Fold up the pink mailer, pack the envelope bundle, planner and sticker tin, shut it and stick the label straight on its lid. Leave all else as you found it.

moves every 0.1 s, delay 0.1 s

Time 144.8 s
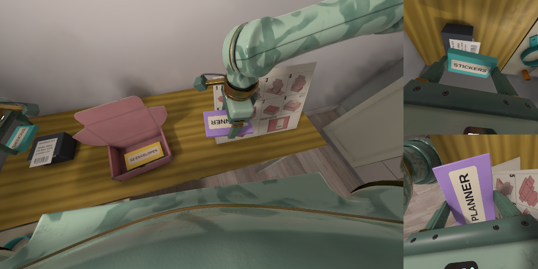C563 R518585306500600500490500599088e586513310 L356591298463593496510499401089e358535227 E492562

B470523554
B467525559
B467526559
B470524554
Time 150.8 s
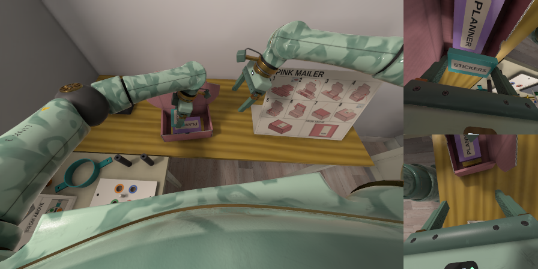C562 R532597340463593496490500599097e610537299 L474622338463593495511499401089e437559299 E492562

L502537505
L499529504
L499518502
hold
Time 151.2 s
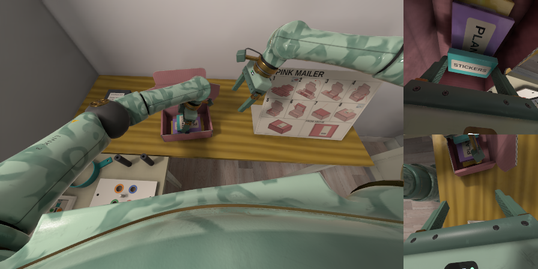C562 R532597340463593496490500599097e610537299 L475635340463593495511499401089e443566296 E492562

L499501500
hold
hold
hold
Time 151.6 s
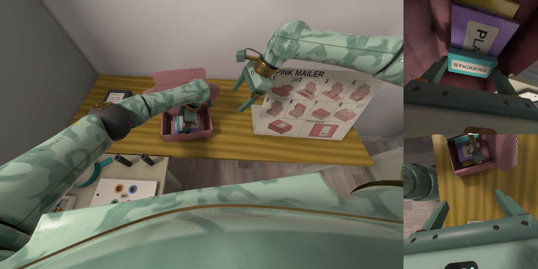C562 R532597340463593496490500599097e610537299 L475636340463593496511500401089e443566296 E492562

hold
hold
R499499499
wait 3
L500500499500500500510
hold
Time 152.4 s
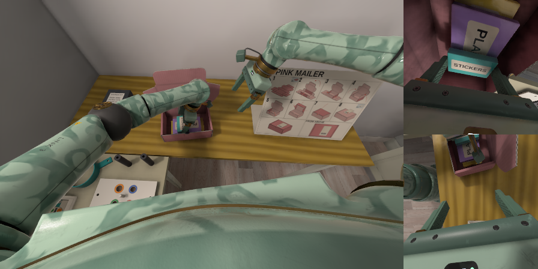C562 R532597340463593496490500599097e610536299 L475637340463593496511500401089e443566296 E492562

hold
hold
L502487499
L506466499
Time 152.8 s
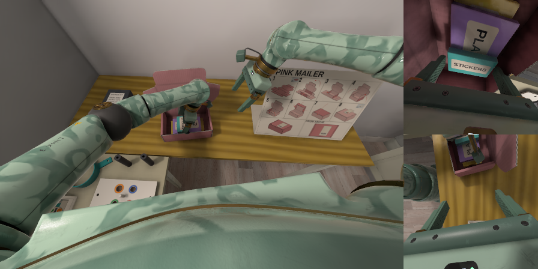C562 R532597340463593496490500599097e610536299 L475636339463593495511499401099e442565296 E492562

L509451498
L509446498501500499500
L509448498502501495500
L509451499505501490500
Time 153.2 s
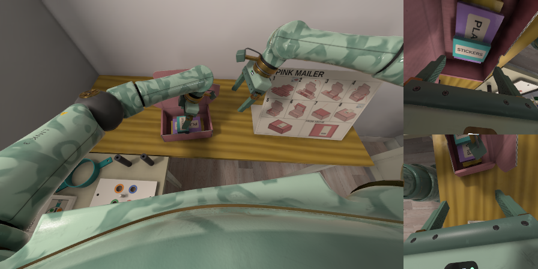C562 R532597340463593496490500599097e610536299 L478617339465593497510501401099e437555301 E492562

R495495502500500501500 L508454499507502485500
R487487505500500504500 L509455498507502483500
R480482508500500505500 L509456499507502482500
R478480510499500506500 L510456499508502483500
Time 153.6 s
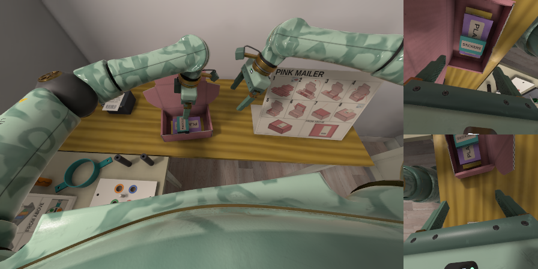C562 R529594341459591496490500599097e608536301 L482598339485599507508509401099e425548302 E492562

R479482511499500506500 L510456500508503483500e477494496
R481485512500500506500 L510456500508503483500e481497496
R484489514500500505500 L509460505507502484500e485500496
R485493516500500505500 L508468511506502486500
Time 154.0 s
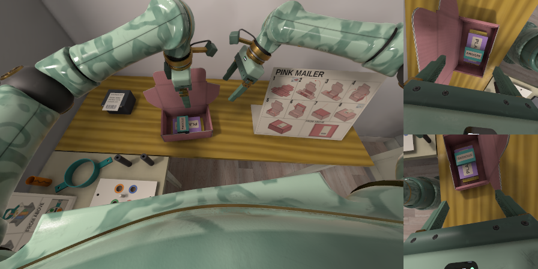C562 R520587347452588495490500599097e603535305 L486580339510598519508519402099e417546300 E492562

R486496519500500505500 L507479520506502486500
R487499522499500505500 L506490530506502486500
R488501524499500506500 L504499539506501488500
R488503526500500506500e481506510 L503506546505501492500
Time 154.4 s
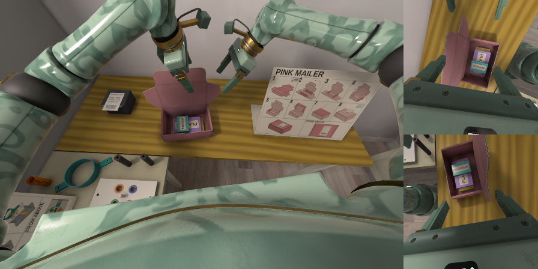C562 R515586355446584494489501599097e596538309 L489572349529592526509525404099e417551299 E492562

R492503520500500505500 L503508539503501496500
R496500510 L502505521
hold
hold
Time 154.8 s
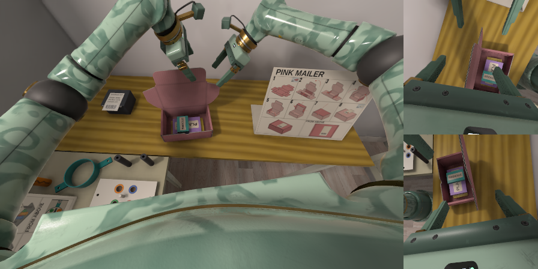C562 R512587362441581493489501599097e592539311 L490575361534589529509527404099e422553300 E492562

hold
R500500500
hold
L500500500
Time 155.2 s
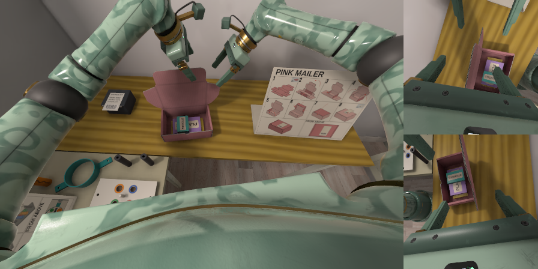C562 R512587362442581493489500599097e592539311 L490575361534589529510527404099e422553300 E492562

hold
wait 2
R493510500500500500460 L500505498500499499460
R486520499500500500460 L499509497500499499460
R482526498500499500460 L499512497500499500460
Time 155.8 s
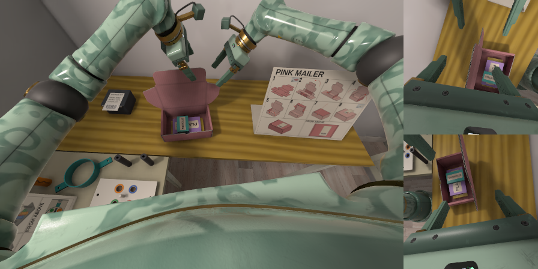C562 R510590362441581493489501599067e590541312 L490576361535589529511527404066e421555299 E492562

R482525499500499500483 L499512497500499500481
R483525499 L500512496
R483523499 L499511497
R489514499 L499507498
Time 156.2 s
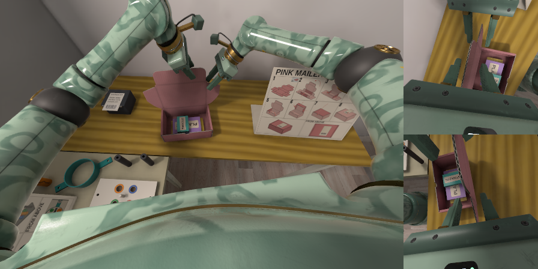C562 R503600362442581492488501599039e583547314 L489581360534589530512527405040e420558298 E492562

R496505499500500500500
hold
hold
L500500499
